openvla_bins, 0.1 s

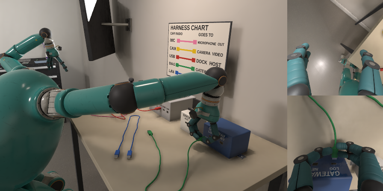R 206 161 748, -10 93 35, -59 -34 73, 8, tips 0 -15 129, 12 10 130, -12 12 131. L -578 -183 1402, 12 85 52, 89 15 -44, 126, tips 0 75 145, 12 -74 147, -12 -74 147. Base. Camera 432, 0 -95 -31

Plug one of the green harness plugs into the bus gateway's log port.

132 126 130 130 130 129 0 128 128 128 128 128 128 128 128 128 128 128 128 128 128 128 255 128 128 128 128 128 128 128 128 128 128 128 128
